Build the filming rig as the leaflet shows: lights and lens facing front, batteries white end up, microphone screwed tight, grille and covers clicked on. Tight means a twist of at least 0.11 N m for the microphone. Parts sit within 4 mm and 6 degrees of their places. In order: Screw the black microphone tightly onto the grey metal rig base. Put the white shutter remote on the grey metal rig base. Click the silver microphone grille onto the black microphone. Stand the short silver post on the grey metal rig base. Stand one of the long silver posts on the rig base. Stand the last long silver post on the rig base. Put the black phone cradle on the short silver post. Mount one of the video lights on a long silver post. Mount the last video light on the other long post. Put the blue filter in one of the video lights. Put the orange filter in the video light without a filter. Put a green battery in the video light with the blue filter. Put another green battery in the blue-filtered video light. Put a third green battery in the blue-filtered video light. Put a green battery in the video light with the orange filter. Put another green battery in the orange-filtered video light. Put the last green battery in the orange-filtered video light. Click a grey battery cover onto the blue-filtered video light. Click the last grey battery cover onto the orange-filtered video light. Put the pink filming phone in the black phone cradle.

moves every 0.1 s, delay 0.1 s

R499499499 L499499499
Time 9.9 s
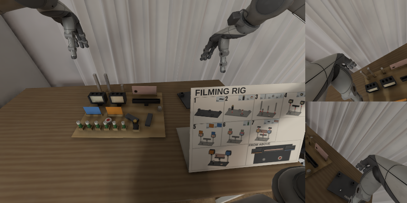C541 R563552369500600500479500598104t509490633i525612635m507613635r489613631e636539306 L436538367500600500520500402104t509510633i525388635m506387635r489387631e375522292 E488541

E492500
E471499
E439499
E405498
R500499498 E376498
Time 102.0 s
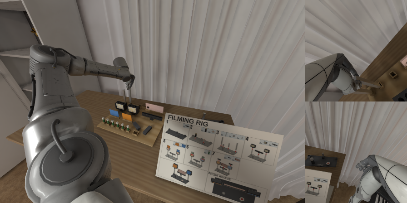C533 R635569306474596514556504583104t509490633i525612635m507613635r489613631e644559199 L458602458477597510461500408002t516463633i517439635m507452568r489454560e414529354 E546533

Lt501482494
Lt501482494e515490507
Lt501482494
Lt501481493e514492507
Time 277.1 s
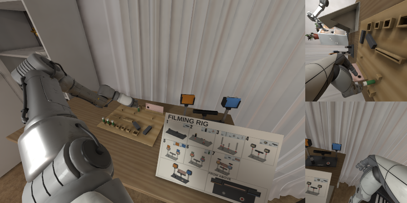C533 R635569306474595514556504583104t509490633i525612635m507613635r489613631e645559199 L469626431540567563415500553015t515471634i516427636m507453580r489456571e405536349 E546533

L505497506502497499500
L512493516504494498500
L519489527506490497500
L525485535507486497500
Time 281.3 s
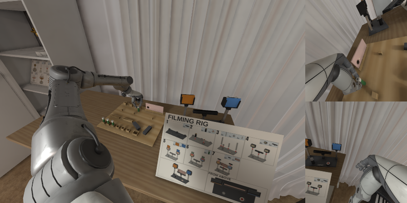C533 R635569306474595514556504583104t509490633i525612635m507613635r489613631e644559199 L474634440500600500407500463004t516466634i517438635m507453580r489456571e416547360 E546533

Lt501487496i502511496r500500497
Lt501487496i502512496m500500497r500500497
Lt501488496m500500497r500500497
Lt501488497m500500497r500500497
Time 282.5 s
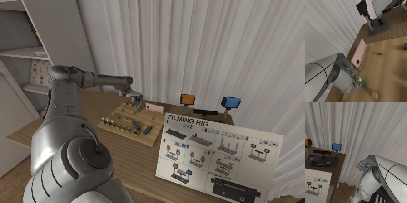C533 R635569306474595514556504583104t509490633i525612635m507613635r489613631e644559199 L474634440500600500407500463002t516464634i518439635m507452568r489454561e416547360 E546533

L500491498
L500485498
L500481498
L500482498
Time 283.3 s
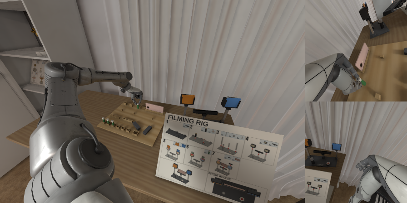C533 R635569306474595514556504583104t509490633i525612635m507613635r489613631e644559199 L474627440500600500407500463002t516464634i518439635m507451568r489453560e415544358 E546533

L500497498
L500491498
L500482498
L500469498
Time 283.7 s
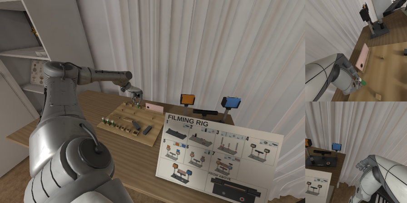C533 R635569306474595514556504583104t509490633i525612635m507613635r489613631e644559199 L474625440500600500407500463002t516464634i518439635m507451568r489453560e415543358 E546533

L501458498
L502449498
L506446497
L513447496500499500500
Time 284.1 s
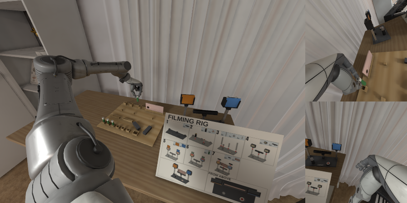C533 R635569306474596514556504583104t509490633i525612635m507613635r489613631e645559199 L475604440500600501407500463002t516464634i518439635m507451568r489453560e412536355 E546533

L523451494
L534460491500498500500
L544469488500498500500e516503512
L550479487500498500500
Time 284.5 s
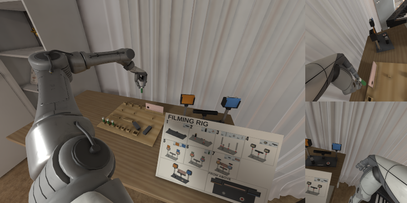C533 R635569306474596514556504583104t509490633i525612635m507613635r489613631e645559199 L488588437500600500408500461002t516464634i518439635m507451568r489453560e414533356 E546533

L553486486500498499500
L553491485500498499500
L553491485500497500500
L554491486500497500500
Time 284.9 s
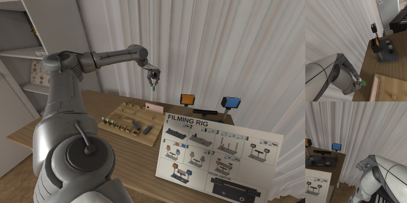C533 R635569306474596514556504583104t509490633i525612635m507613635r489613631e644559199 L508583433500600500409500458002t516464634i518439635m507451568r489453560e420535360 E546533

L554492486501497499500
L554492486501498499500e536510518
L554492485500498499500e539508517
L554491485500497500500
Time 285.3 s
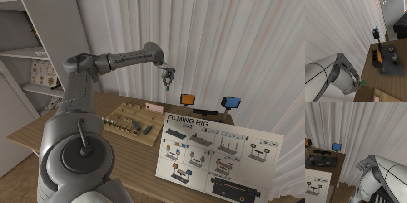C533 R635569306474596514556504583104t509490633i525612635m507613635r489613631e644559199 L533580427500600500411500454002t516464634i518439635m507451568r489453560e435539368 E546533

L554491485501497500500
L553491486501497499500
L553492486501497499500
L553492486500497500500
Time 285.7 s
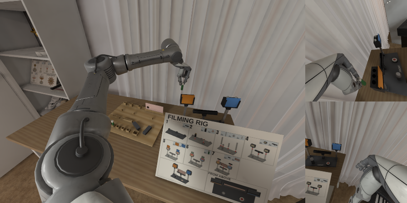C533 R635569306474596514556504583104t509490633i525612635m507613635r489613631e644559199 L555576422500600500413500450002t516464634i518439635m507451568r489453560e452542373 E546533

L554492485500497500500
L554491485501497499500e554501503
L553491485501497499500e553498499
L553491485e555500496
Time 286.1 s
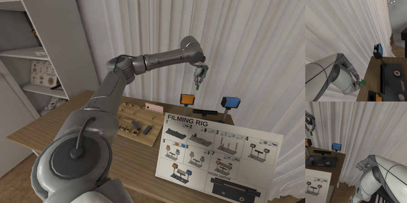C533 R634569306474596514556504583104t509490633i525612635m507613635r489613631e644559199 L575574417500600499415500447002t516464634i518439635m507451568r489453560e467542374 E546533

L553492485501498500500
L553492486501497500500
L554492486501497499500
L554493486501498499500
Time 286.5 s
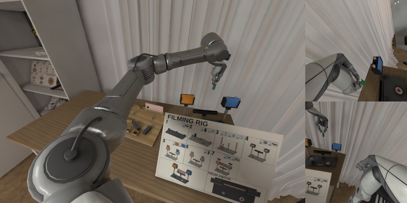C533 R634569306474596514556504583104t509490633i525612635m507613635r489613631e644559199 L597570412500600499417500444002t516464634i518439635m507451568r489453560e489540372 E546533

L552497485501498499500
L546508487
L538519489
L522526493501499500500
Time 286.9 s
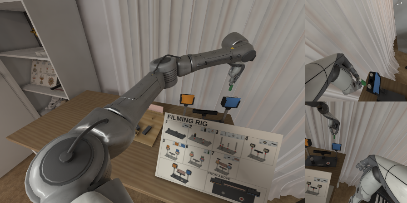C533 R634569306474596514556504583104t509490633i525612635m507613635r489613631e643559200 L619573406500600499418500442002t516464634i518439635m507451568r489453560e516541362 E546533

L509525496e513513492
L500519498
L498511498
L499505498
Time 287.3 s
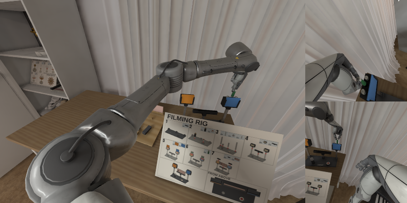C533 R634568306474596514556504583104t509490633i525612635m507613635r489613631e644559199 L622580406500600500419500441002t516464634i518439635m507451568r489453560e517543361 E546533

hold
hold
hold
L498499497
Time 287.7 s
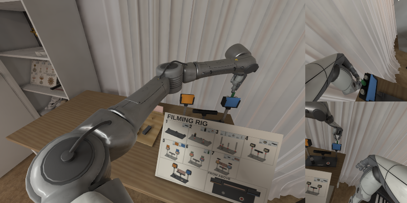C533 R634568306474595514556504583104t509490633i525612635m507613635r489613631e644559199 L622581406500600500419500441002t516464634i518439635m507451568r489453560e517544361 E546533

L498500497501500499500
L498502497
L498503498
L499504498
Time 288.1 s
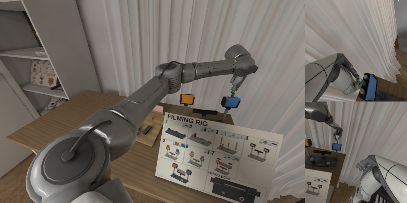C533 R634568306474595514556504583104t509490633i525612635m507613635r489613631e644559199 L622582406501600501419501441002t516464634i518439635m507451568r489453560e516545362 E546533

L499505497
L499505497
L498505498
L498505498
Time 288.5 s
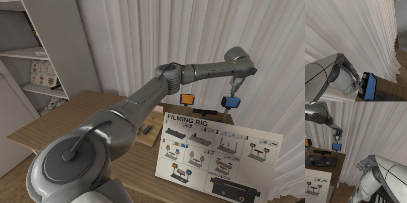C533 R634568306474595514556504583104t509490633i525612635m507613635r489613631e644559199 L622584406501600501419501441002t516464634i518439635m507451568r489453560e516546362 E546533

L499505498t503486496i502512496
L499504497500501500500
L499504497
L499504497
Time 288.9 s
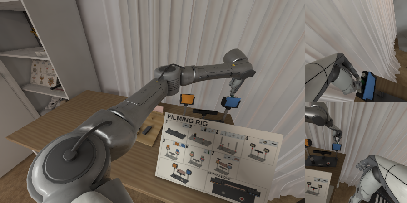C533 R634568306474595514556504583104t509490633i525612635m507613635r489613631e644559200 L622587406501600501418501442001t516463634i518438636m507451568r489453560e515548362 E546533

L499505498
L499505498
L499505498
L499504497
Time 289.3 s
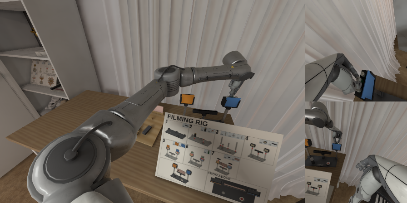C533 R634568306474595514556504583104t509490633i525612635m507613635r489613631e644559199 L622589406501600500418501442001t516463634i518438636m507451568r489453560e515549363 E546533

L499504497
L499504497
L499503497
hold
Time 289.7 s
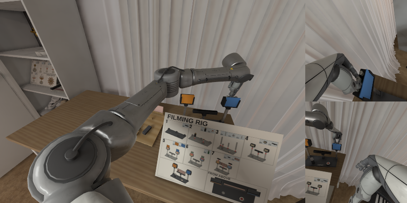C533 R634568306474595514556504583104t509490633i525612635m507613635r489613631e644559200 L622591406501600501418501442001t516463634i518438636m507451568r489453560e515550363 E546533

hold
L499499498t501494498i501507498
L499498498t500499500i500501500
L499497498t500501500i500499500
L499494497
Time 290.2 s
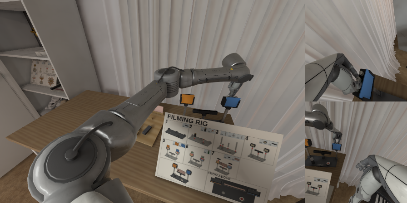C533 R634568306474595514556504583104t509490633i525612635m507613635r489613631e644559199 L622591406501600500418501442003t516464634i517437636m507451568r489453560e515550363 E546533

L499488497t500501500i500499500
L498480497
L495469498t499505500i499495500m500500501r500500501
L489461498t499506500i499492499m500500502r500502505
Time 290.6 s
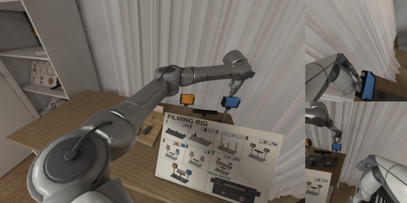C533 R634568306474595514556504583104t509490633i525612635m507613635r489613631e644559199 L622585406501600501418501442005t516465634i517436636m507451568r489453560e515546362 E546533

L475462497500502500500t499504500i499494499m500501507r500503507e484482507
L460472496500505500500t500501500m500501505r500503507e465487516
L448487497500507500500m500501507r500501506
L443502496499509501500m499500506
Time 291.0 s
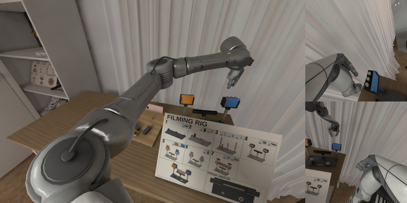C533 R634569306474595514556504583104t509490633i525612635m507613635r489613631e643559200 L610572406502600501416502446013t515470634i516429635m507453574r489457568e499541369 E546533

L444511496499509501500
L445513496499510501500r500500501
L445514496499511501500m500500501
L444514496499511501500
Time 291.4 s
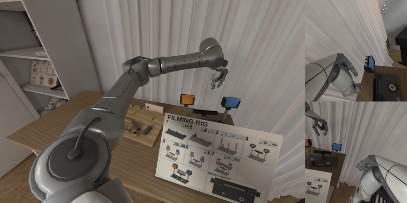C533 R634569306474595514556504583104t509490633i525612635m507613635r489613631e644559199 L587576405502600502410502457013t515470634i516429635m506453579r489457571e474544375 E546533

L444515496498511501500m500500501e450503500
L444514496498512501500
L444514496499512501500
L445514497499512500500
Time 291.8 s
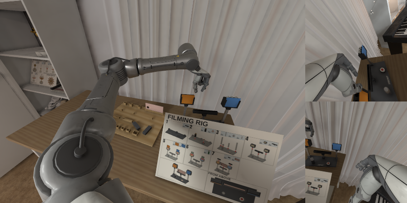C533 R634569306474595514556504583104t509490633i525612635m507613635r489613631e644559199 L564581404501600501404502473013t515470634i516429635m507453580r489457571e451544373 E546533

L444515497499513500500
L444514497499513501500
L444514496499513501500
L444514496499513501500
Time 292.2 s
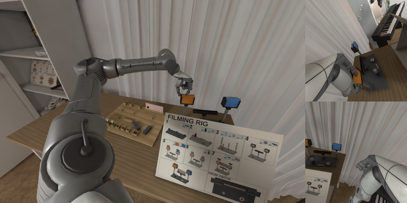C533 R635569306474595514556504583104t509490633i525612635m507613635r489613631e644559199 L541587403501600501400501490013t515470634i516429635m507453580r489457571e431541367 E546533

L445514496499514501500
L445514497499514501500
L444514497499513501500
L444514497499513501500
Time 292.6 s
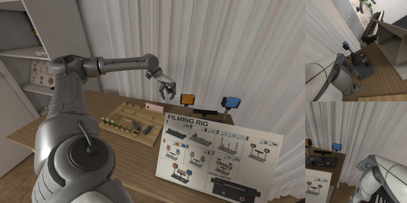C533 R635569306474595514556504583104t509490633i525612635m507613635r489613631e644559199 L519593402501600501400501510013t515470634i516429635m507453580r489457571e417536359 E546533

L444514497499513500500
L444514497499513500500
L444514497500512501500
L444514497500512501500
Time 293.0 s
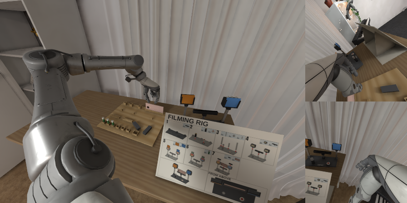C533 R635569306474595514556504583104t509490633i525612635m507613635r489613631e644559199 L496599401502600501404501528013t515470634i516429635m507453580r489457571e409530350 E546533

L444514497499512501500
L444514497499512501500
L443514497499511501500
L443514496499511501500
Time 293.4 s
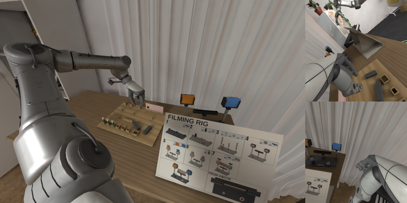C533 R635569306474595514556504583104t509490633i525612635m507613635r489613631e644559199 L473605401501600501410501543013t515470634i516429635m507453580r489457571e405525345 E546533

L443514496500510501500
L444515497500509501500
L445519497500509501500
L449524496500508502500
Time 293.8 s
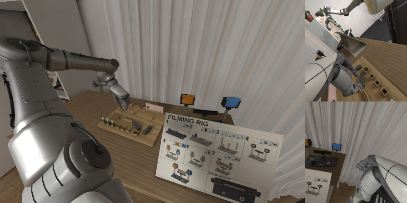C533 R635569306474595514556504583104t509490633i525612635m507613635r489613631e645559199 L450611400502600501417501555013t515470634i516429635m507453580r489457571e404523343 E546533

L461530497500506502500
L474535497499504501500
L487531498
L495522498
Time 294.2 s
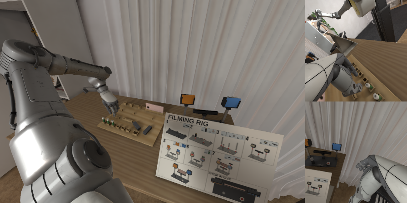C533 R635569306474595514556504583104t509490633i525612635m507613635r489613631e645559199 L436624400501600499421501562013t515470634i516429635m507453580r489457571e405528346 E546533

L499510498501500501500
hold
hold
hold
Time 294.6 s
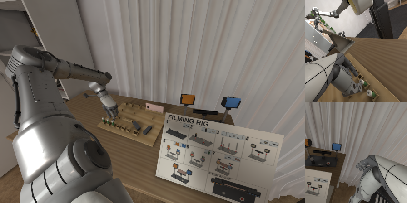C533 R635569306474595514556504583104t509490633i525612635m507613635r489613631e645559199 L436628400500600500421500562013t515470634i516429635m507453580r489457571e405529347 E546533

L500507499
L500513499
L500515499
L500511499
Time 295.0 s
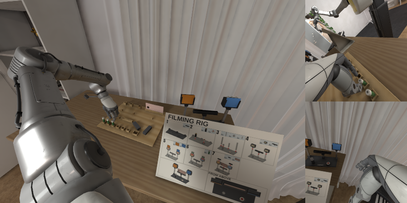C533 R635569306474595514556504583104t509490633i525612635m507613635r489613631e645559199 L436631400500600500421500562013t515470634i516429635m507453580r489457571e406532348 E546533

L500507498
hold
hold
hold
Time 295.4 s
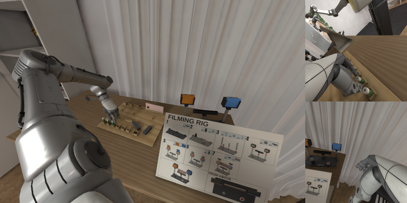C533 R635569306474595514556504583104t509490633i525612635m507613635r489613631e645559199 L436634400500600500421500562013t515470634i516429635m507453580r489457571e406533349 E546533

Lt501497500i500502500
Lt501496500i500504500
Lt501496500
Lt500497500i500504500
Lt500497500i500504500
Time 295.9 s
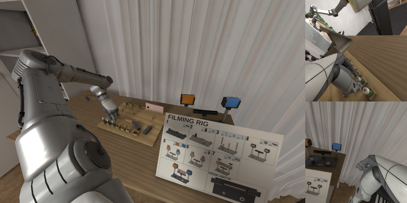C533 R635569306474595514556504583104t509490633i525612635m507613635r489613631e645559199 L436634400500600500421500562006t516465634i517433635m507453580r489457571e406533349 E546533

Lt500497500i500504500
Lt500497500i500505500
Lt500496500i500501500
Lt500497499i501504499
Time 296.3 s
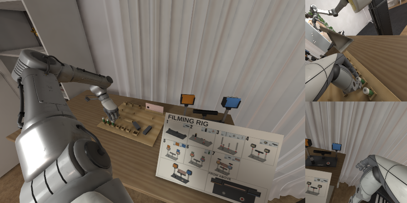C533 R635569306474595514556504583104t509490633i525612635m507613635r489613631e645559199 L436634400500600500421500562003t516463634i517436636m507453580r489457571e406533349 E546533

Lt500492497i501509497m500500497r500499497
Lt501489496i502513495r500500497
Lt501488496m500500496r500500497
Lt501487496i502512496m500500497r500500497
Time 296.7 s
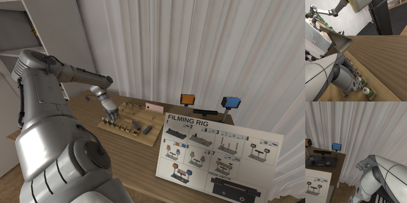C533 R635569306474595514556504583104t509490633i525612635m507613635r489613631e645559199 L436634400500600500421500562001t516462634i517438635m507453577r489457568e406533349 E546533

Lt501487496m500500497r500500497
Lt501487496i502512496m500500497r500500497
Lt501487496i502513496m500500497r500499497
Lt501487496m500500497r500499497
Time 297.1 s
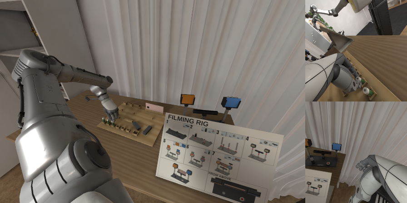C533 R635569306474595514556504583104t509490633i525612635m507613635r489613631e645559199 L436634400500600500421500562001t517462634i517437635m507452573r489456564e406533349 E546533

Lt501487496i502513495m500500497r500499497
Lt501487496m500500497r500499498
Lt501486496m500500497
Lt501486496m500499497r500498499
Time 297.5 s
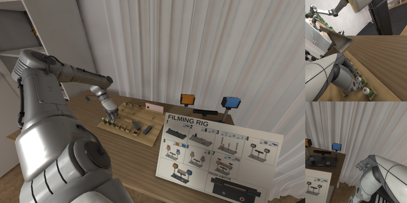C533 R635569306474595514556504583104t509490633i525612635m507613635r489613631e645559199 L436634400500600500421500562001t516462634i517438635m507452569r489455561e406533349 E546533

Lt501486496
L500495498t501487495
L500488498t501487495
L500483498t501487495
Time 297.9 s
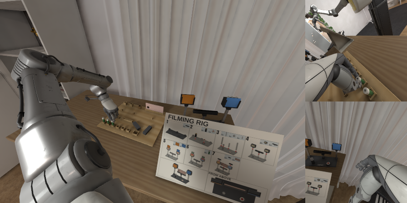C533 R635569306474596514556504583104t509490633i525612635m507613635r489613631e645559199 L436632400500600500421500562001t517462634i517437635m507451568r489453560e406532348 E546533

L500481499t501487496
L500484499t501487496
Lt501487496
L501498498t501486496
